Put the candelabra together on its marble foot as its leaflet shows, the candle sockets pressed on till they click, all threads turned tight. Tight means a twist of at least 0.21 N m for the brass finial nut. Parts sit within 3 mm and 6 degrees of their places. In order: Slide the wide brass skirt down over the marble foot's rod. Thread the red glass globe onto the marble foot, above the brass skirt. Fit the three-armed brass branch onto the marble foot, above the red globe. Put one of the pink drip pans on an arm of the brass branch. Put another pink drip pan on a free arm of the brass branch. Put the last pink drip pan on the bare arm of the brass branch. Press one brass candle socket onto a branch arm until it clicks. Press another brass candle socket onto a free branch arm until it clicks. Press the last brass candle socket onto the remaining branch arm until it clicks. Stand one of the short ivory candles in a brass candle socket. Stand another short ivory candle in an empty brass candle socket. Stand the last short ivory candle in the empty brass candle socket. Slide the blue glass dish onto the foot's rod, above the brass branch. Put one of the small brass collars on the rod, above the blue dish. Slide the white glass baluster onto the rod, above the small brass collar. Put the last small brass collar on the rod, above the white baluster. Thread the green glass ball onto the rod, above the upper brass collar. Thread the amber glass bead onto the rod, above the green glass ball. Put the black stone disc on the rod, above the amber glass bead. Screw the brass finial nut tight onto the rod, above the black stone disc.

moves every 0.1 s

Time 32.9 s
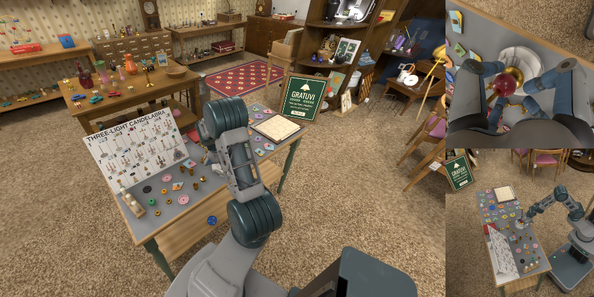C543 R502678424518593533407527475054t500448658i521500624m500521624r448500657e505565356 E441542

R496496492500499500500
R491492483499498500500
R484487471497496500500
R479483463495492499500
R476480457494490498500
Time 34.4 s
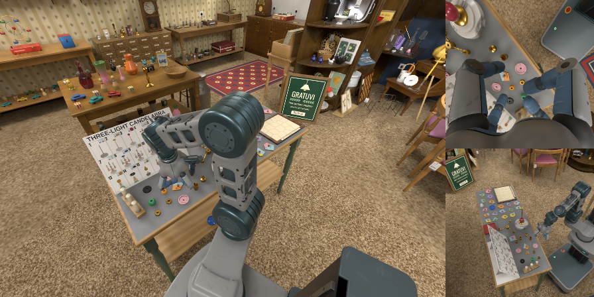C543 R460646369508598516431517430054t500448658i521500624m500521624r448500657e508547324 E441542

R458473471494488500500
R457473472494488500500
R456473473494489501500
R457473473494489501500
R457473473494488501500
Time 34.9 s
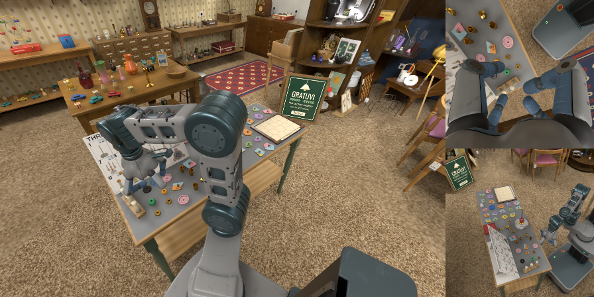C543 R440633355504599509446510417054t500448658i521500624m500521624r448500657e501547324 E441542

R457473474495488502500
R458473474495489502500
R462475476496490502500
R468480480496491501500
R476485486497494501500
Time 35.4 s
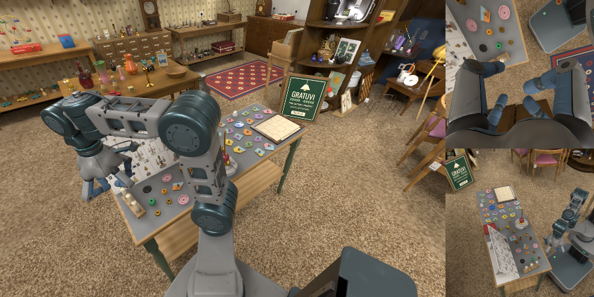C543 R420620342501600502463502407054t500448658i521500624m500521624r448500657e489548325 E441542

R484490491498496501500e490504503
hold
R499499499
hold
hold
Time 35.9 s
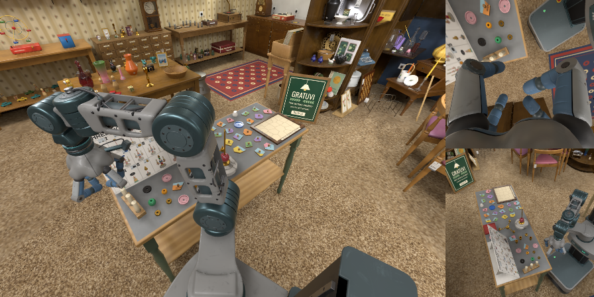C543 R416617339500600500466500406054t500448658i521500624m500521624r448500657e486549326 E441542

E502500
R500500500 E516502
E542505
E575508
E606512
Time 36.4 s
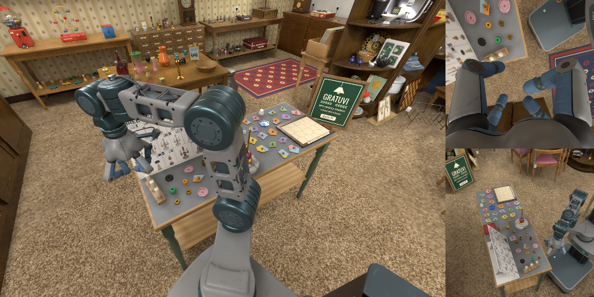C544 R439616356500600500448500415054t500448658i521500624m500521624r448500657e506548328 E453544

E629515
E643516
E644516
E634515
E612513
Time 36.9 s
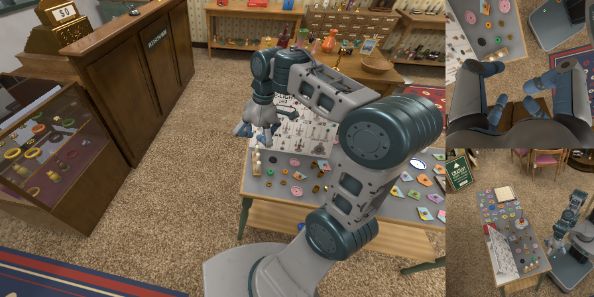C549 R541615368500600500404500473054t500448658i521500624m500521624r448500657e571547303 E496549

E580509
E546505
hold
hold
hold
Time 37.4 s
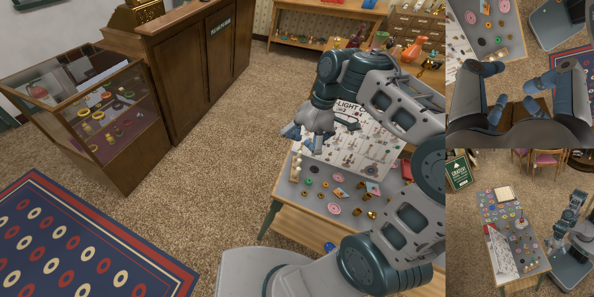C550 R569615358500600500400500494054t500448658i521500624m500521624r448500657e584546287 E508550

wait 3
B500500499
B500500495
B500500489
B500500481
B500500473
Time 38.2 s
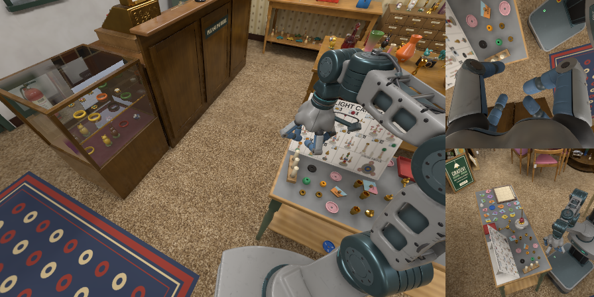C550 R569615357500600500400500494054t500448658i521500624m500521624r448500657e585546287 E508550

R501500500 B500500466
B500500460
B500500454
B500500448
B500500443
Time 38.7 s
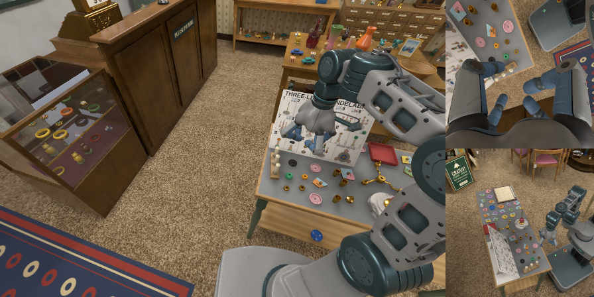C550 R569615357500600500400500494054t500448658i521500624m500521624r448500657e584546287 E508550

B500500438
B500500433
R501500500 B500500429
B500500425
B500500422
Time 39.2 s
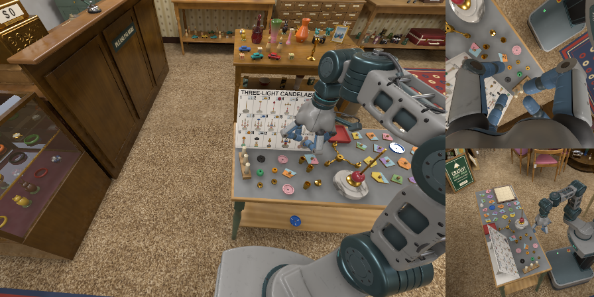C550 R570615357500600500400500494054t500448658i521500624m500521624r448500657e584546287 E508550

B500500420
B500500418
B500500416
B500500415
B500500416
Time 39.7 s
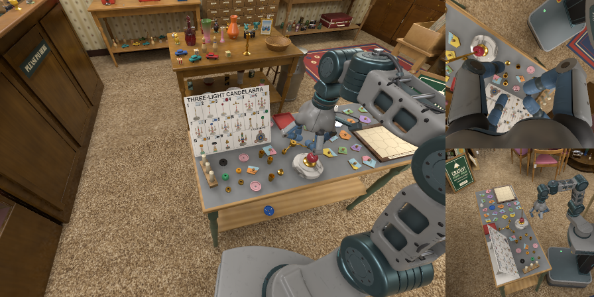C550 R570615357500600500400500494054t500448658i521500624m500521624r448500657e586546286 E508550

B500500417
B500500418
B500500419
B500500422
B500500426
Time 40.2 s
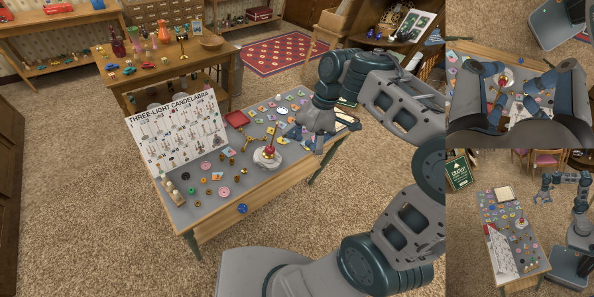C550 R570615357500600500400500494054t500448658i521500624m500521624r448500657e584546287 E508550

B500500430
B500500434
B500500438
B500500444
B500500450
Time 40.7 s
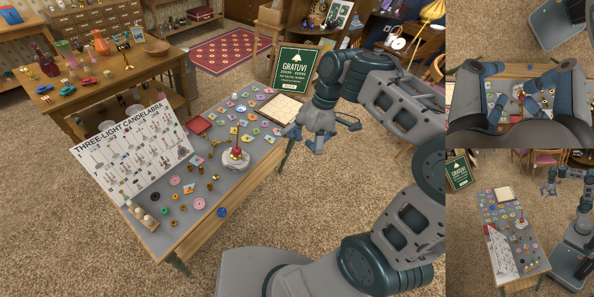C550 R570615358500600500400500494054t500448658i521500624m500521624r448500657e584546287 E508550

B500500456
R499499500 B500500462
B500500469
R499500500 B500500476
B500500483
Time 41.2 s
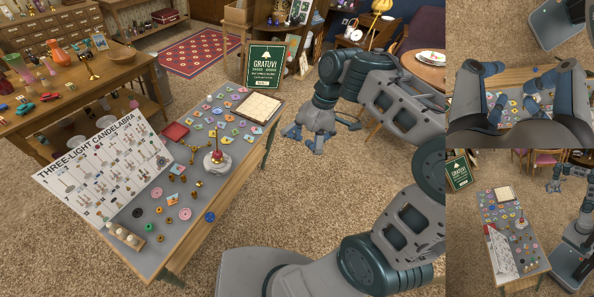C550 R569614358500600500400500494054t500448658i521500624m500521624r448500657e584546287 E508550

R499500500 B500500490
B501500495
B507500495
B517500488
B527499480
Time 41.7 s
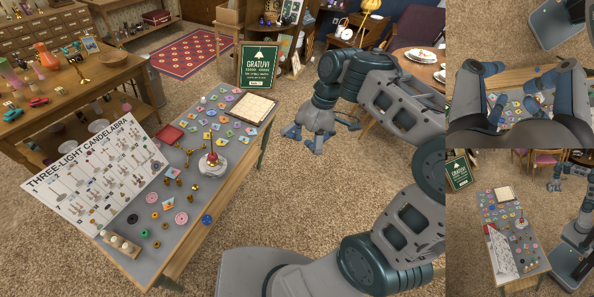C550 R569614358500600500400500494054t500448658i521500624m500521624r448500657e584546288 E508550

B537499472
B546499466
R501501501 B553498461
B559498455
B563497453
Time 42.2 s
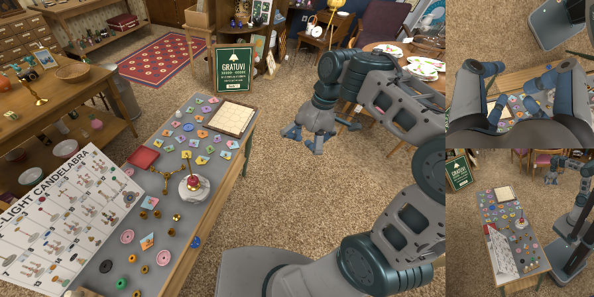C550 R569614357500600500400500494054t500448658i521500624m500521624r448500657e586546290 E508550

B566497451
R501500500 B567497450
B566497452
B564497453
B560497456
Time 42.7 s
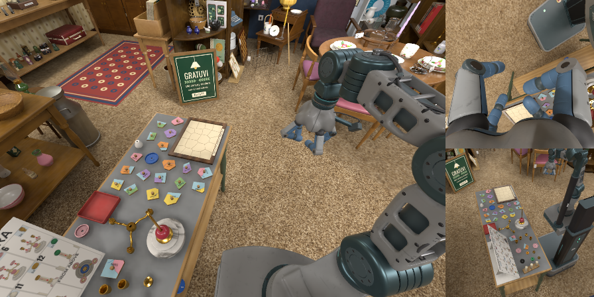C550 R570615357500600500400500494054t500448658i521500624m500521624r448500657e586546289 E508550

B554498461
B546498467
R499499499 B538499473
B529499479
B518499487
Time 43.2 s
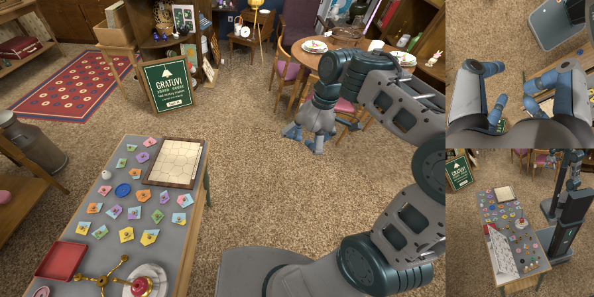C550 R569615357500600500400500494054t500448658i521500624m500521624r448500657e584546286 E508550

B508499495
R499499498 B502500502
B500500508
B500500514
B501500521
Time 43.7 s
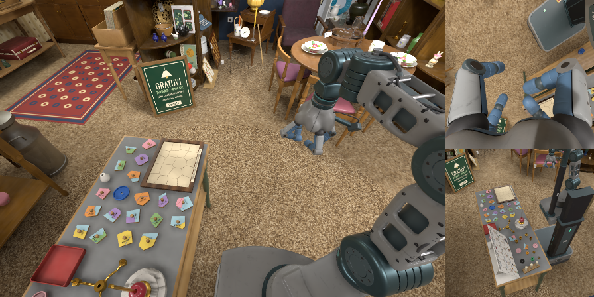C550 R569614357500600500400500494054t500448658i521500624m500521624r448500657e584546287 E508550

B502500527
B503500533
R499500500 B504500539
B504500545
B504500551
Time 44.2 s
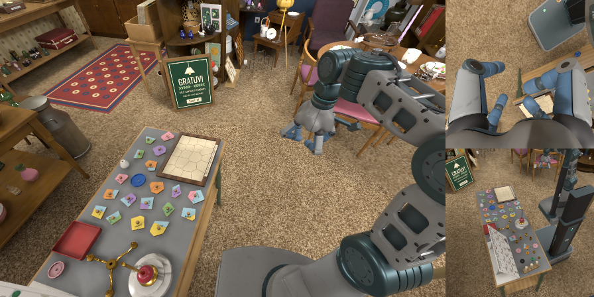C550 R569614357500600500400500494054t500448658i521500624m500521624r448500657e584546287 E508550

B505500555
B506500560
R500500501 B506500564
B506500569
R499500500 B507500572
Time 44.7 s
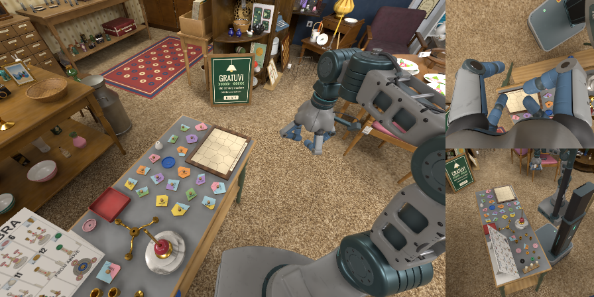C550 R569614358500600500400500494054t500448658i521500624m500521624r448500657e584546287 E508550

B507500576
R499500500500499500500 B507500579
B507500582
B508500584
B508500585
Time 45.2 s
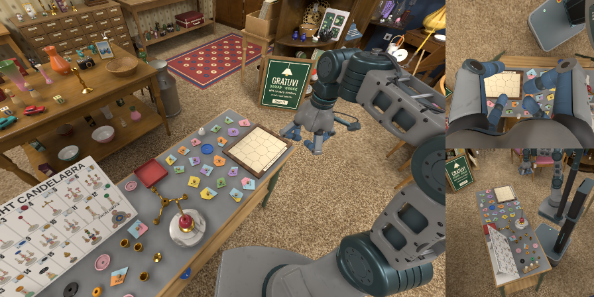C550 R569614357500600500400500493054t500448658i521500624m500521624r448500657e584546287 E508550

B508500586
R500500500 B508500587
B508500588
B508500587
B508500586
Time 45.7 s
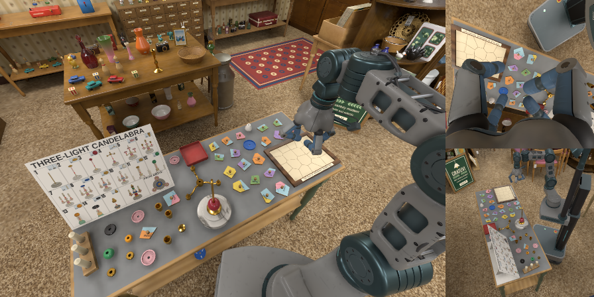C550 R569615358500600500400500493054t500448658i521500624m500521624r448500657e584546287 E508550

B508500584
B507500583
B507500580
B507500577
B507500574
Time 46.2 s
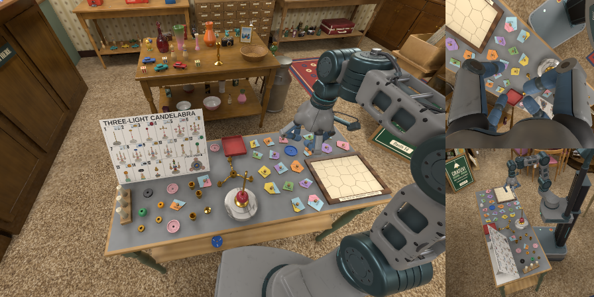C550 R569614358500600500400500493054t500448658i521500624m500521624r448500657e584546287 E508550

B507500571
B507500566
B506500561
R501500500 B505500556
B505500551
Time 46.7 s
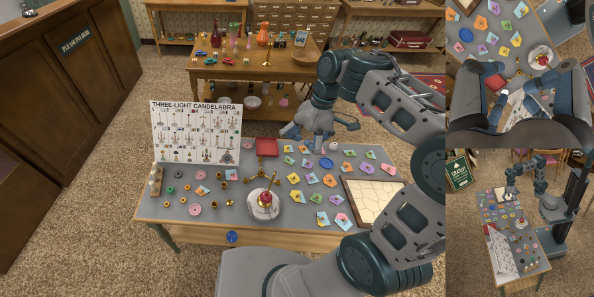C550 R569615358500600500400500493054t500448658i521500624m500521624r448500657e583546288 E508550

B505500545
B504500540
B503500534
B503500527
R501500500 B502500520
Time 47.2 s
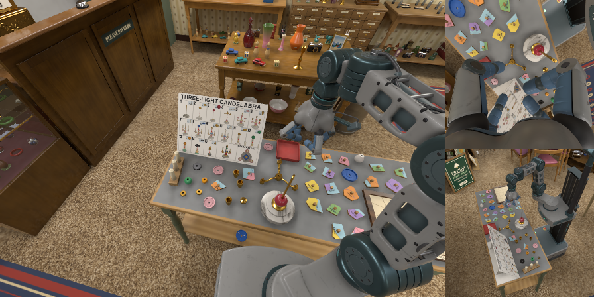C550 R569614358500600500400500493054t500448658i521500624m500521624r448500657e584546287 E508550

R501500500500501500500 B502500514
B501500508
hold
hold
hold
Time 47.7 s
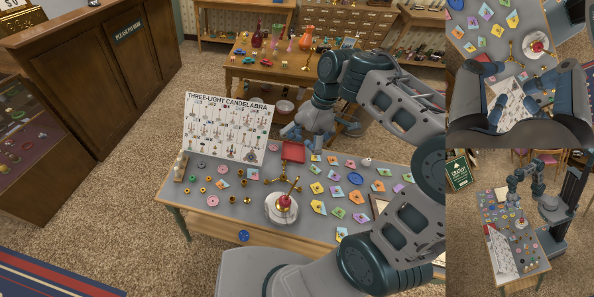C550 R569614358500600500400500494054t500448658i521500624m500521624r448500657e584546287 E508550

hold
R503509500 B500500500
R507520499
R511534499500501500500
R515544498
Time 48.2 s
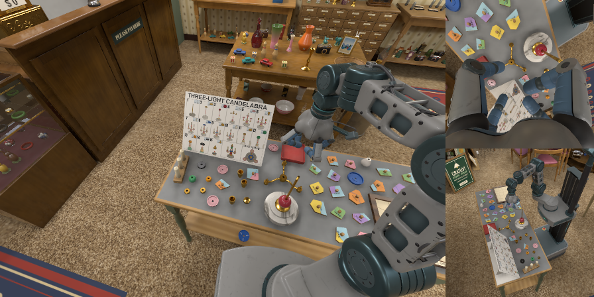C550 R572625357500600500400500495054t500448658i521500624m500521624r448500657e585547287 E508550

R517550498500501500500
R517551498
R517552498501502500500
R518552498
R518552498
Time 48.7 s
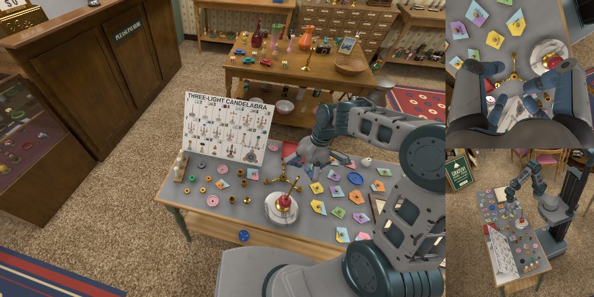C550 R582653356500600500400500497054t500448658i521500624m500521624r448500657e586550294 E508550

R517551498500501500500
R515547498e506517520
R514541498501501500500
R511530498
R507519500501501499500
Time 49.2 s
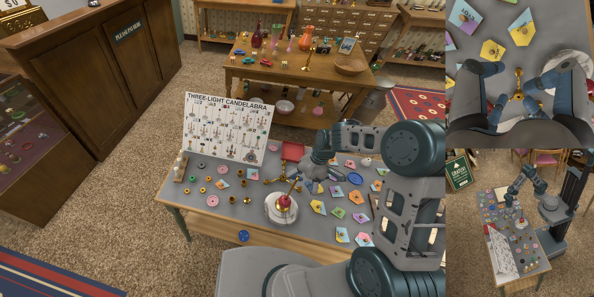C550 R588673355499600499400499498054t500448658i521500624m500521624r448500657e589558305 E508550

R503509501
hold
R500500500
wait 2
Rt500494501i507500511m500506511r494500502
Rt500481503i528500529m500528529r481500503
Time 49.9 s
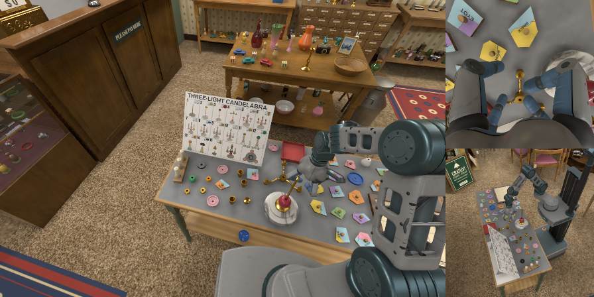C550 R589676356500600500400500499060t500445658i524500630m500524630r445500658e589559306 E508550

Rt500469502i556500534m500555534r470500503
Rt500469499i564500521m500564521r466500499
Rt500478497r475500497
Rt500488497i525500498m500525498
hold
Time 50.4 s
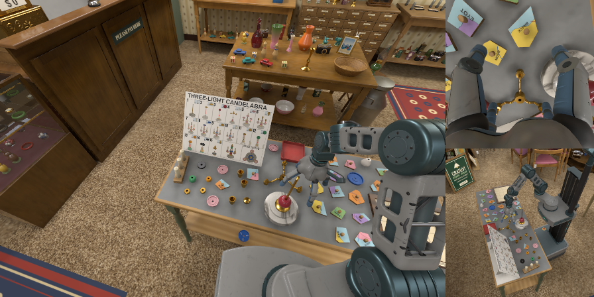C550 R589676356500600500400500499160t500407658i591500658m500591658r408500658e589559306 E508550

hold
Rt500505500i502500498m500501498r498500498
Rt500516503i492500502m500491502r508500502
Rt500534507i481500506m500481506r519500506
Rt500533504i481500505m500481505r519500505
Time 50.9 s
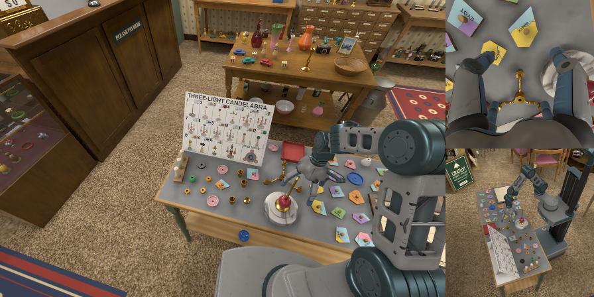C550 R589676356500600500400500499131t500431663i582500661m500582661r418500661e589559306 E508550

Rt500533501i481500504m500481504r519500504
Rt500525497i481500503m500481503r519500503
Rt500520495i481500502m500481502r519500502
Rt500513496i481500501m500481501r519500501
Ri484500500m500484500r516500500
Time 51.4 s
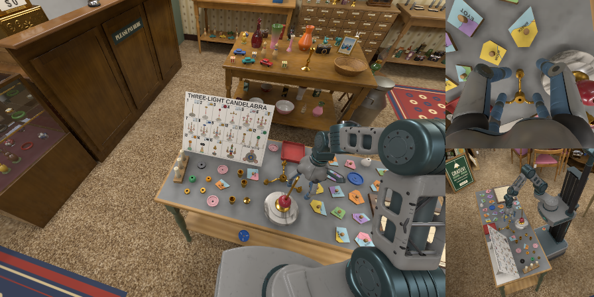C550 R589676356500600500400500499069t500466658i555500665m500554664r446500665e589559306 E508550

Rt500502499i488500499m500488499r512500499
Ri491500498m500492498r508500498
Ri493500498m500494498r506500498
Ri500500498m500500498r500500498
Ri494500498m500494498r506500498
Ri493500498m500493498r507500498
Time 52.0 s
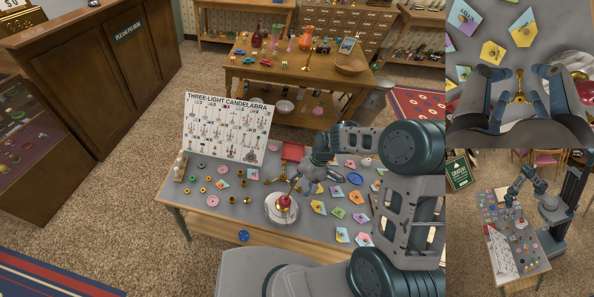C550 R589676356500600500400500499057t500467658i543500662m500543662r456500662e589559306 E508550

Ri492500497m500492497r508500497
Ri494500497m500494497r506500497
Ri495500497m500495497r505500497
hold
Rr502500499
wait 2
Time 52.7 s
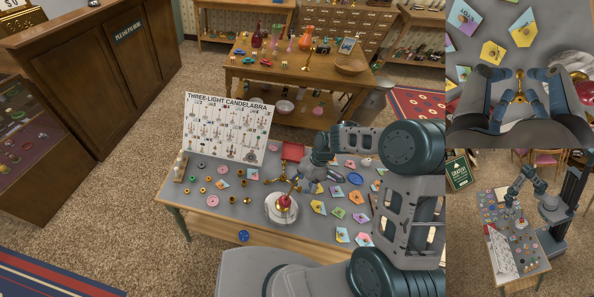C550 R589676356500600500400500499046t500467658i533500658m500533658r467500658e589559306 E508550

R500508500t500506500i495500500m500495500r506500500
R500518500
R500525500t500506500i495500500m500495500r506500500
R500526500t500506500i495500500m500495500r506500500
R500522499t500506500i495500500m500495500r506500500
